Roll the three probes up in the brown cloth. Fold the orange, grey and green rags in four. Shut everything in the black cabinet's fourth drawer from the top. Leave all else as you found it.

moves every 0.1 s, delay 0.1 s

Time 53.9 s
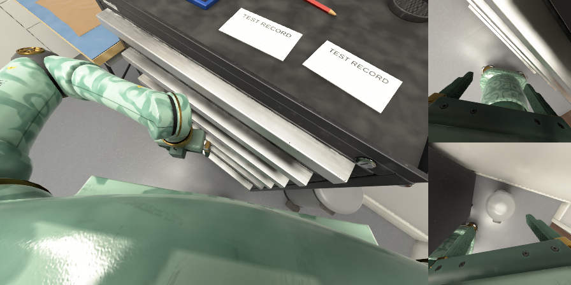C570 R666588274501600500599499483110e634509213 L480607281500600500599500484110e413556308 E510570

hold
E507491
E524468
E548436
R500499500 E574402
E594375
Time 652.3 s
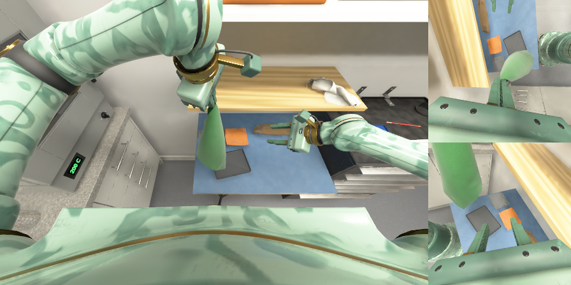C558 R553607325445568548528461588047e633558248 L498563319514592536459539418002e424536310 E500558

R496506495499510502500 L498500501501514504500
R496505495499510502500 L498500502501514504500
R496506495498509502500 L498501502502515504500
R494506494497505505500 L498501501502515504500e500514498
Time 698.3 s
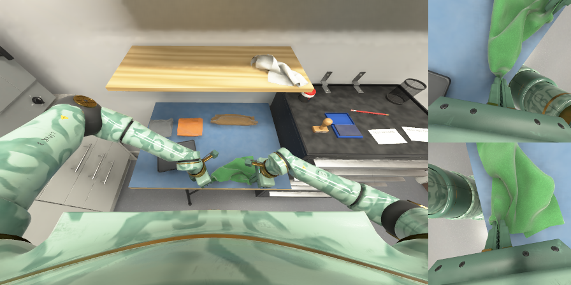C558 R544661298475597500501500600003e610590252 L494658298528596500540488409002e424559305 E500558

hold
R500500499500500500510
R500500498500500500507
R500500498
R500500498
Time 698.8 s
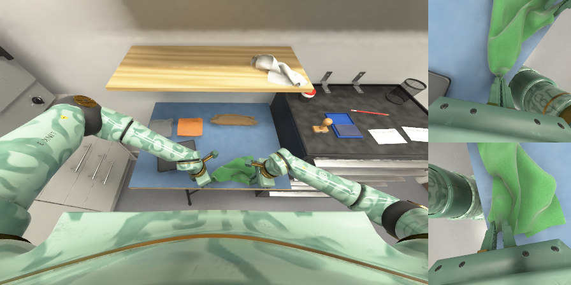C558 R544661298475597500501500600009e611590252 L494658298528596500540488409002e424559305 E500558

R500500498500500500504
R500499497500500500508
R500499497
hold
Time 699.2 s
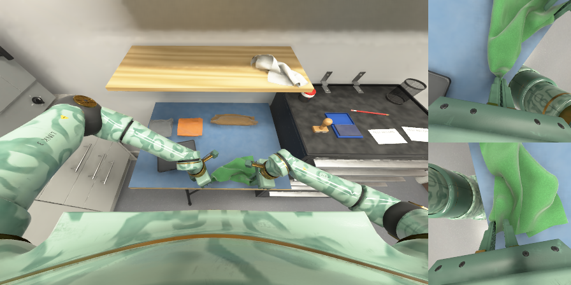C558 R544661297475597500501500600017e611590251 L494658298528596500540488409002e424559305 E500558

R499499499
hold
hold
R500499500
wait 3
R501499500
R502498500
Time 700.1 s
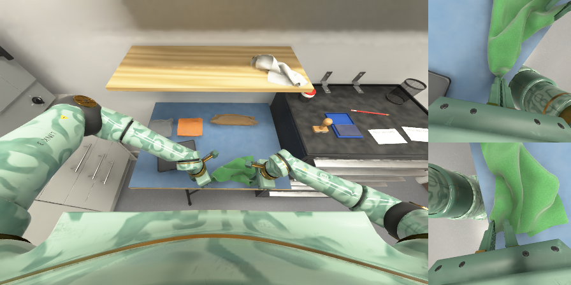C558 R544661296475597500501500600017e611590251 L494658298528596500540488409002e424559305 E500558

hold
R502498499
hold
R502499499
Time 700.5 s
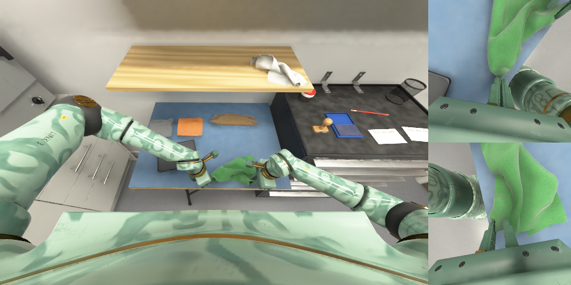C558 R545660296475597500501500600017e612589251 L494658298528596500540488409002e424559305 E500558

R501499500
hold
hold
hold
R500500498500500500495
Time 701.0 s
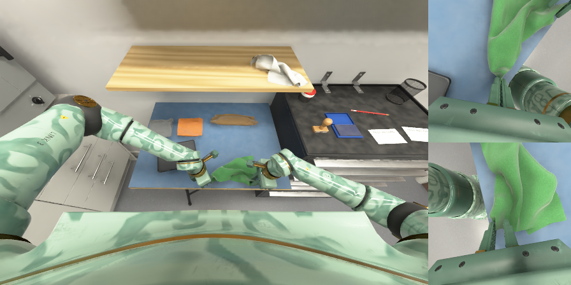C558 R545660296475597500501500600017e612589251 L494658298528596500540488409002e424559305 E500558

R500500497500500500483
R500499496
R500499497
R500500498
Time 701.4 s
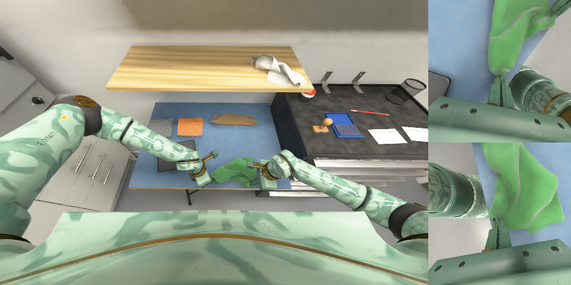C558 R545660295475597500501500600002e612589250 L494658298528596500540488409002e424559305 E500558

hold
hold
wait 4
R500494501 L499495500
R500487504 L498490500
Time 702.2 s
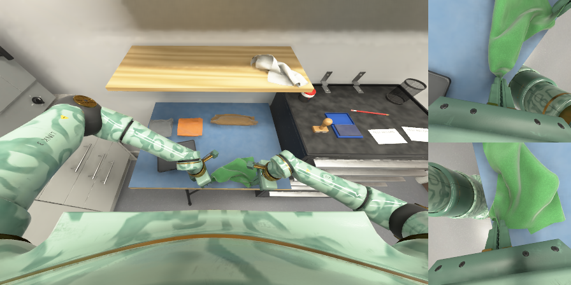C558 R545660295475597500501500600002e612589250 L494658298528596500540488409002e424559305 E500558

R500480506500500499500 L498484500
R500475508 L497480501
R500472508501500500500 L498477502501500500500
R500471507 L499475502502500500500
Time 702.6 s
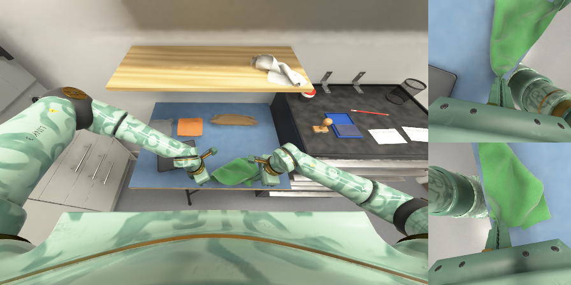C558 R545651298476597501501499600002e614587253 L493651299528596500540489409002e422555306 E500558

R500471506502500500500 L500473503502500500500
R499472505502500500500 L500472504502500500500
R500472505503500500500 L500472505502500500500
R500472505503500500500 L500471505503500500500
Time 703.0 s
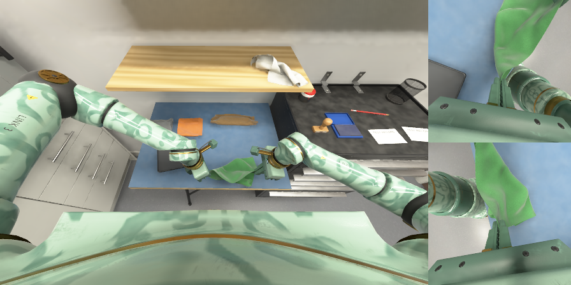C558 R545638300476597504501496600002e616583256 L493639300528596503540492409002e419546307 E500558

R500471505503500500500 L500470505503500500500
R500471505502500500500 L500470506503500500500
R500471504502500500500 L500471506502500501500
R500471504503500500500 L500471505502500500500
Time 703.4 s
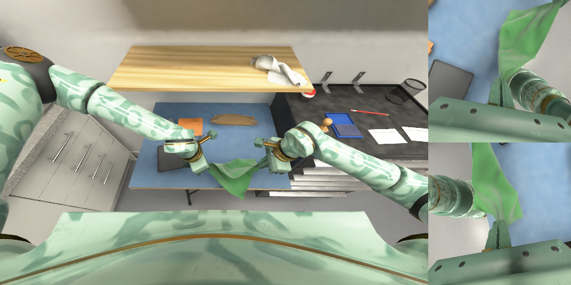C558 R545626303476597508501492600002e619578259 L493626303528596508540496408002e417537308 E500558

R500471504503500500500 L500471505503500500500
R500471505503500500500e504486511 L500471504503500500500
R500472505503499500500 L500471504503500500500
R500471505503499500500 L500471505502500500500
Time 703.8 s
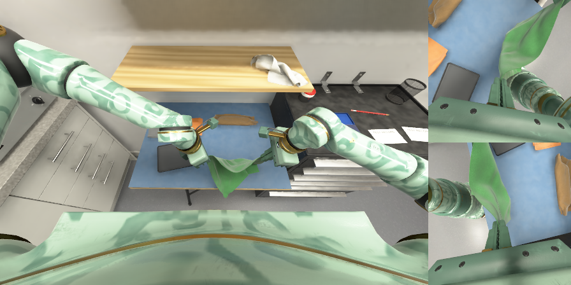C558 R545614305476596512501488599002e620574263 L493614305528595512540499408002e416527307 E500558

R500471504502500500500 L500471505502500500500
R500471504502500500500 L500471504503500500500e495483495
R500471504503500500500 L500471504503500500500
R500471504503500500500 L500472504503500500500
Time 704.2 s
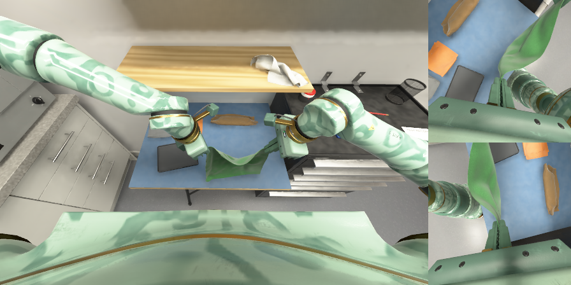C558 R545602307476596516501484599002e621569267 L493602307528595515540503408002e414519305 E500558

R500471504502500500500 L500471504
R500472504502500500500 L500472504502500500500
R499478503502500500500 L500477503502500500500
R499483502502500500500 L500484502502500500500
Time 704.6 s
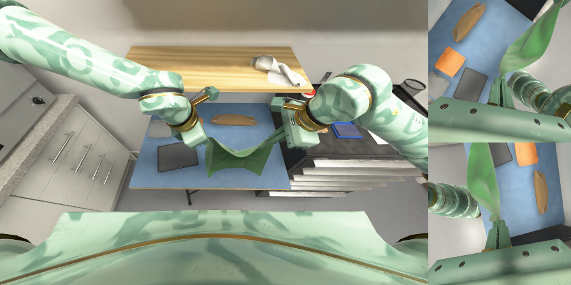C558 R545590308476595519501480598002e621564272 L493590309528594519540506409002e412511302 E500558

R500490501 L500491501
hold
hold
hold
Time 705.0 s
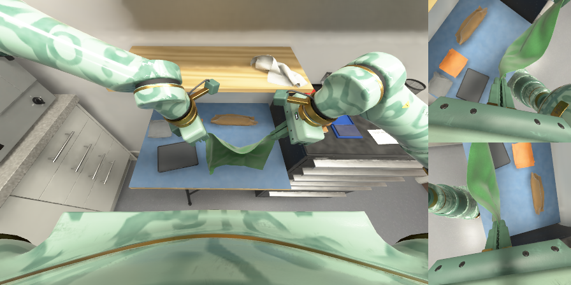C558 R545587309476595520501479598002e621562273 L493587309528594520540507409002e411508301 E500558

hold
hold
hold
hold
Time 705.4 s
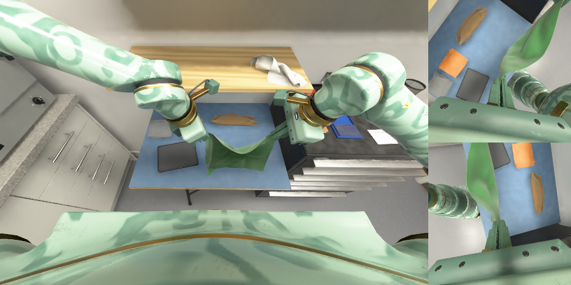C558 R545587309476595520501479598002e621562273 L493587309528594520540507409002e411508301 E500558

hold
hold
hold
hold
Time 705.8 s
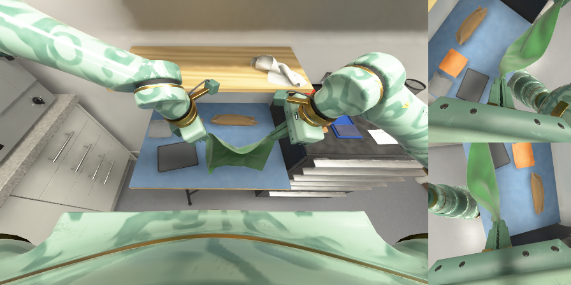C558 R545587309476595520501479598002e621562273 L493587309528594520540507409002e411508301 E500558

hold
hold
hold
hold
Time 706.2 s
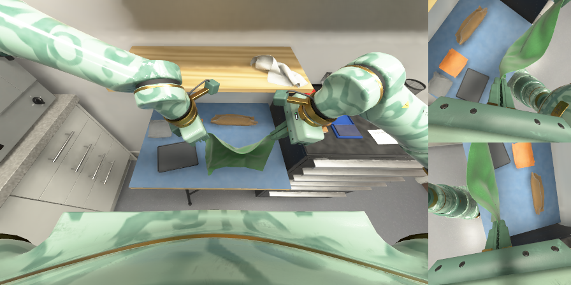C558 R545587309476595520501479598002e621562273 L493587309528594520540507409002e411508301 E500558

hold
hold
hold
hold
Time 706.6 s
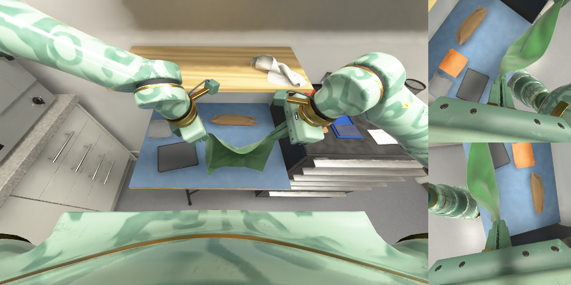C558 R545587309476595520501479598002e621562273 L493587309528594520540507409002e411508301 E500558

hold
hold
hold
hold
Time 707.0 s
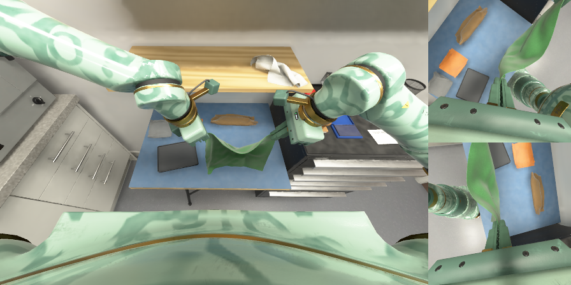C558 R545587309476595520501479598002e621562273 L493587309528594520540507409002e411508301 E500558

hold
hold
hold
hold
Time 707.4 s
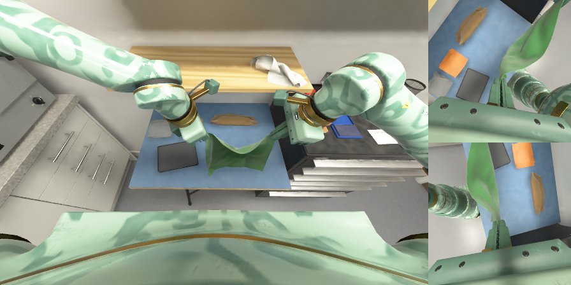C558 R545587309476595520501479598002e621562273 L493587309528594520540507409002e411508301 E500558

hold
hold
hold
hold
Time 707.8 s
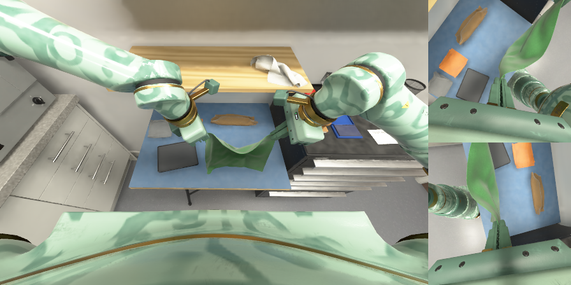C558 R545587309476595520501479598002e621562273 L493587309528594520540507409002e411508301 E500558

hold
hold
hold
hold
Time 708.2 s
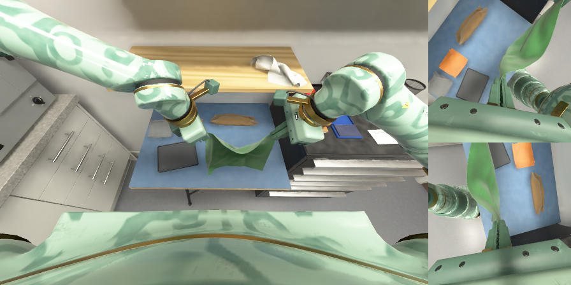C558 R545587309476595520501479598002e621562273 L493587309528594520540507409002e411508301 E500558

hold
hold
R502500500 L499499500
R503500500
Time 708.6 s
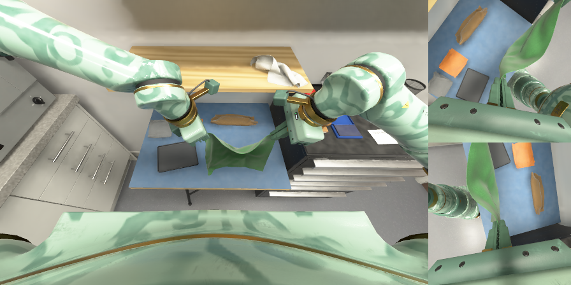C558 R545587309476595520501479598002e621562273 L493587309528594520540507409002e411508301 E500558

R504499500 L498500499
R505499500 L498500499
R504500499 L498499500
R504500499 L498499500
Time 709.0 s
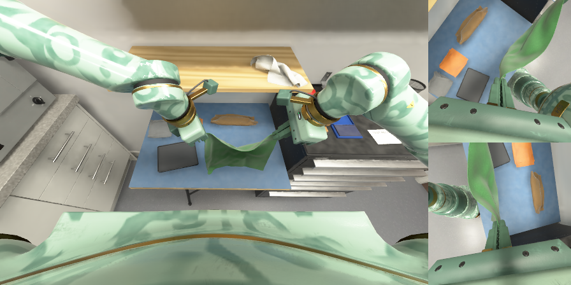C558 R547587309476595520501479598002e622561272 L492587309528594520540507409002e410508301 E500558

R504499500 L498500500
R504499500 L498500500
R504500500 L498500499
R504500499 L498499499
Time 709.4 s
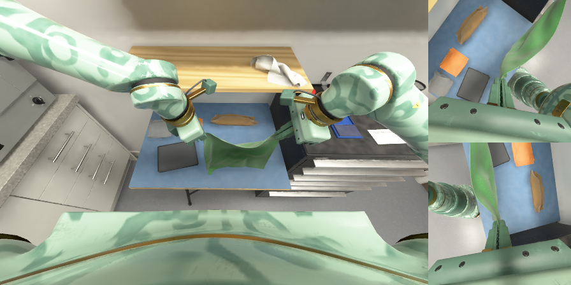C558 R549587309476595520501479598002e623561270 L491587310528594520540507409002e409508300 E500558

R505500499 L498499500
R504499500 L498500500
hold
hold
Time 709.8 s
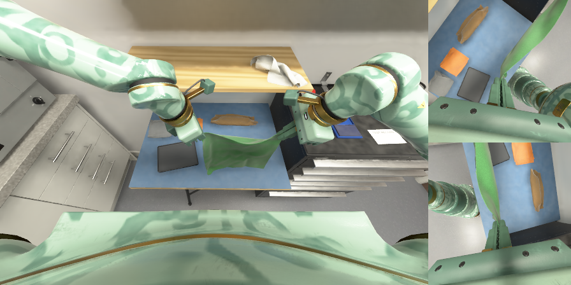C558 R551587309476595520501479598002e624560269 L491587310528594520540507409002e408508300 E500558

hold
R500500499 L500499499
hold
hold
hold
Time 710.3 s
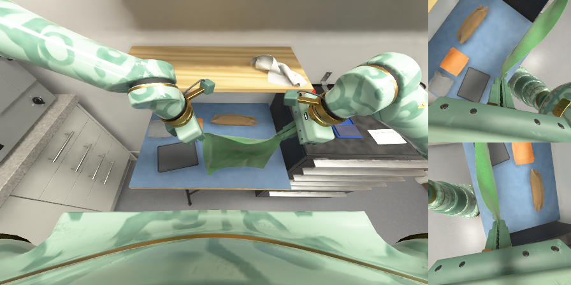C558 R551587309476595520501479598002e624560268 L491587310528594520540507409002e408508300 E500558

hold
hold
R500501498 L499501497500500501500
R500503495499500500500 L499503495499499501500
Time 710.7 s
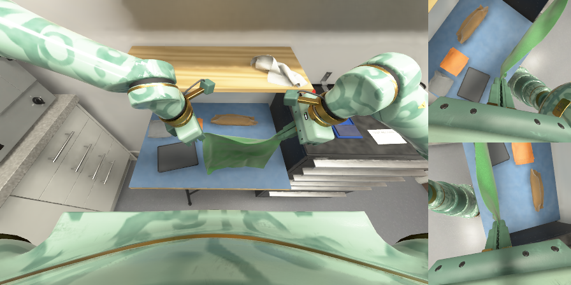C558 R551587309476595520501479598002e624560268 L491587309528594520540507409002e408508300 E500558

R501506492 L498505492498499501500
R501507490498500500500 L497507490497498501500
R501508490497500500500 L497508490497498501500
R500509490497500500500 L498508491497498501500
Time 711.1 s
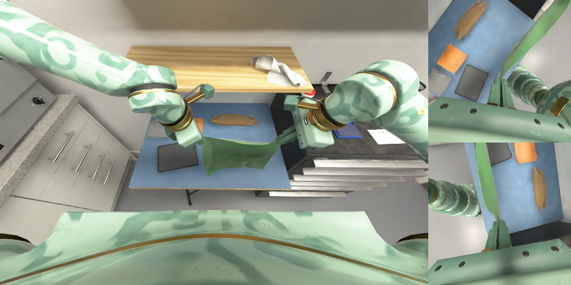C558 R551589306476595519501481598002e625561266 L490589307527595518541505409002e409509301 E500558

R500509491498500500500 L498509492497498501500
R501509492498500500500 L499509492497498501500
R501509492498500500500 L499509492498499501500
R500510492497500500500 L500510492498499501500
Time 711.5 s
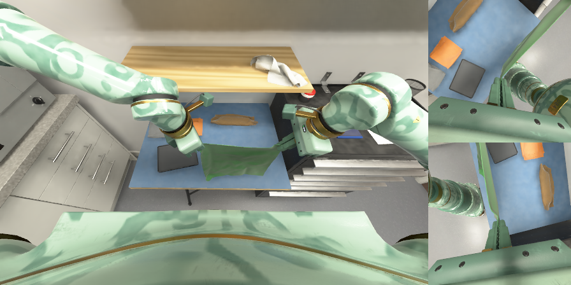C558 R551593303476596515501485599002e626562264 L489593303525596514544502410002e410511302 E500558

R499511493 L500511493497499500500
R500510495498500500500 L500510494498500500500
R500508496 L499508496498500500500
R500506497499500500500 L499506496
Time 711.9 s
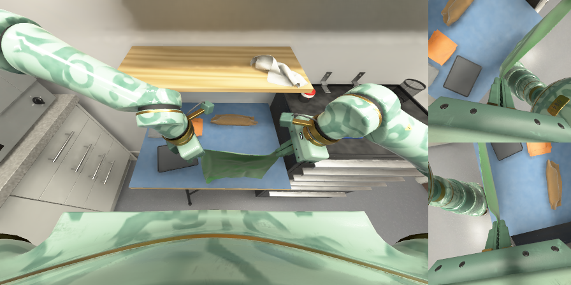C558 R551598300476596512501488599002e626563262 L489597300524596511545499411002e411514303 E500558

R500503498 L500503498
R500501499 L500501499
hold
hold
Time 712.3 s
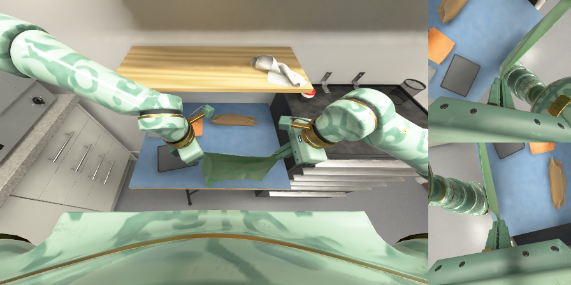C558 R551599299476596511501489599002e626564261 L489599299524597510545498411002e412516304 E500558

hold
hold
hold
R500502502 L500503502
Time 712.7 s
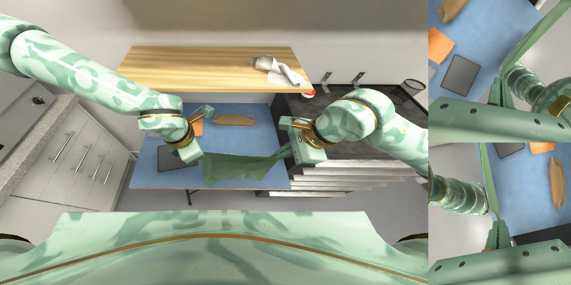C558 R551599299476596511501489599002e627564261 L489599299524597510545498411002e411516304 E500558

R500506505 L500506505
R500510509 L500510509
R500512511 L500512511501500500500
R500513512 L500514512
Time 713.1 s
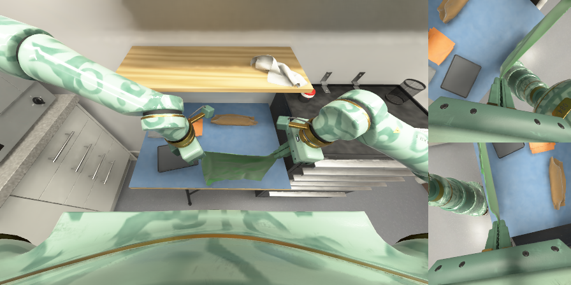C558 R551602301476596511501489599002e626565261 L489602302524597510545498411002e412517304 E500558

R500514512501500500500 L500514513501500499500
R500513512 L500513512501500499500
R500513513502500500500 L500513512502500500500
R500513513 L500513513
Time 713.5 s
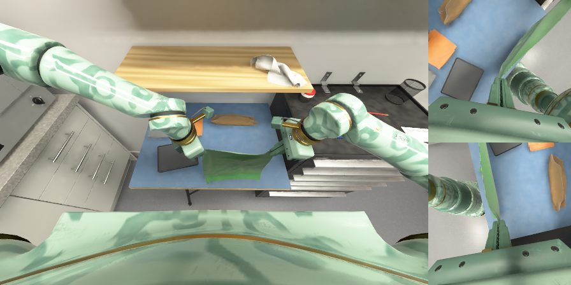C558 R551608306476596511501489599002e624568262 L489608307524596511545499410002e412521305 E500558

R500513513 L500513513501500500500
R500513513501500500500 L500513513501500500500
R499513513502500500500 L500513513502500500500
R499513513 L500513514
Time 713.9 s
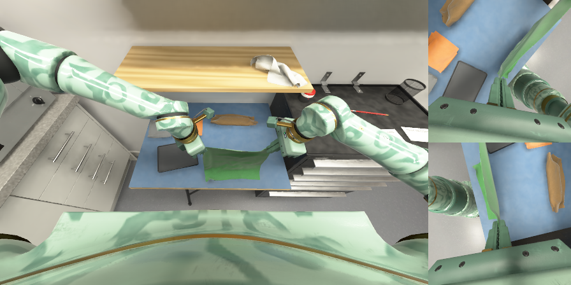C558 R551614312476596513500487599002e622571263 L489614313524596513544501410002e413525306 E500558

R500513513 L500513513
R500512514502500500500 L500512513501500499500
R500512514 L500512513502500499500
R500512513502500499500 L500512514
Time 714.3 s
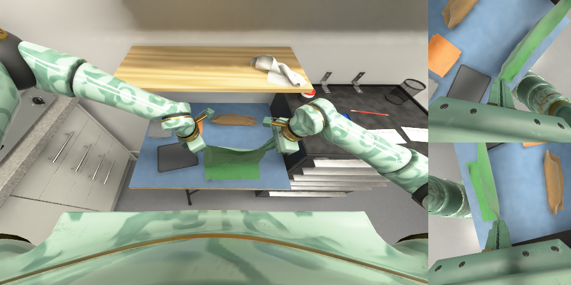C558 R551620318476596514501485599002e619574264 L489619319524596514544502410002e415529307 E500558

R500512514 L500512514502500500500
R500511515502500500500 L499512514
R500511514 L500511515502499500500
R500511514502500500500 L500511514502499500500
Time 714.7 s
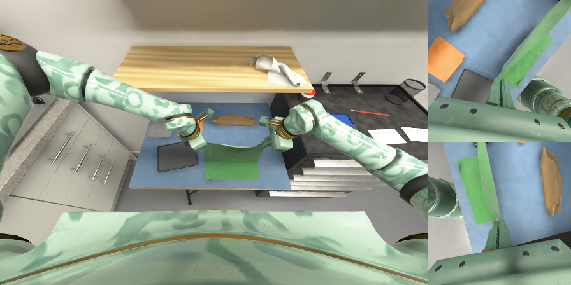C558 R551625324476596516500484599002e616576266 L489625325525596516544504410002e416533307 E500558

R500511515502501500500 L500511514502500500500
R500511515502500500500 L500511515
R500511514502500500500 L500511515502500500500
R500509512 L500508512
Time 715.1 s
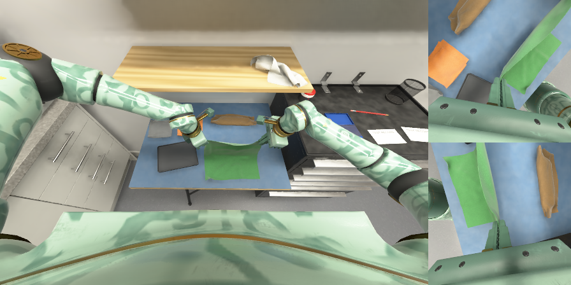C558 R551630331476595518500482598002e613579268 L489630331524595518545506411002e418536308 E500558

R500506508 L500505508
R500502504501500500500 L500503504
hold
hold
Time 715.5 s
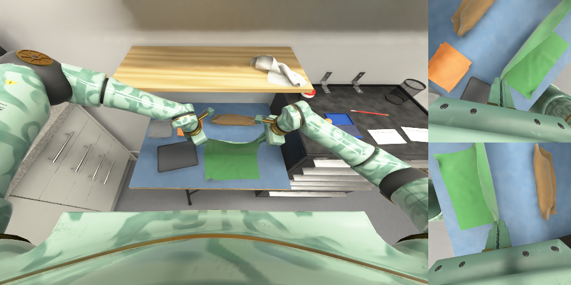C558 R551633335476595519500480598002e611580269 L489633335524595520545507411002e420539308 E500558

hold
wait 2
R500502497 L500501496
R501504494 L500503493500501500500
R502507490499500500500 L500507489500502500500
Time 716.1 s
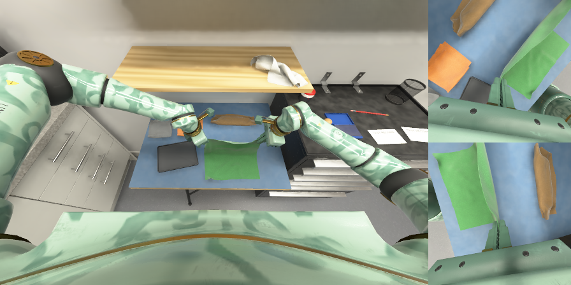C558 R551634334476595519500480598002e611580268 L489633334524595520544507411002e420539308 E500558

R502508488 L501509487499503501500
R501510486498500500500 L501509485
R501510487 L500509485499502501500
R501510487 L499510485499501500500
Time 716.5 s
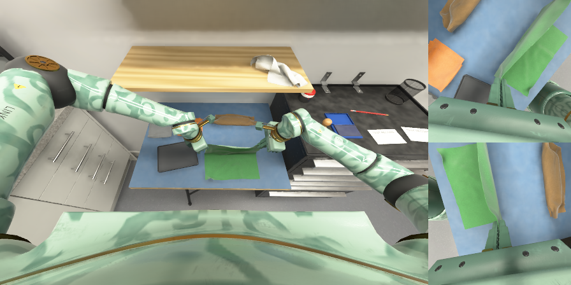C558 R552637329476595517501482598002e612581265 L490637329524595518541507409002e420541308 E500558

R500509487499501500500 L500510485498501500500
R500510487 L500510486
R500510487499500500500 L500510486499500500500
R500510487 L500510486
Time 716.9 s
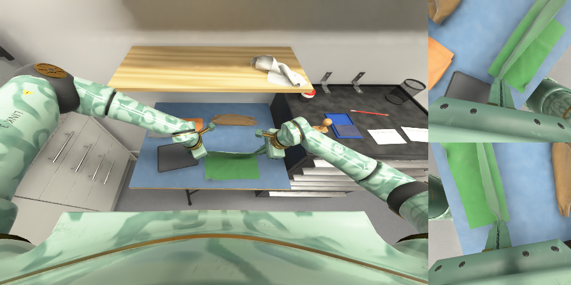C558 R552642323476596516501483599002e613583262 L490642323524596516540505408002e420544308 E500558

R500510487499500500500 L500510485499500500500
R500510487498500500500 L500510485
R500510488 L499510486499500500500
R500510488499500500500 L499511486
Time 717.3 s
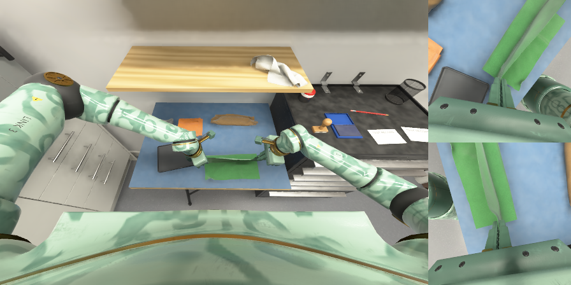C558 R552646318476596514501485599002e614584258 L490646317524596514540504408002e420548307 E500558

R500510489499500500500 L500510487499500500500
R500510489 L500510486498500500500
R500511488499500500500 L500510486
R500511489499500500500 L500510486499500500500
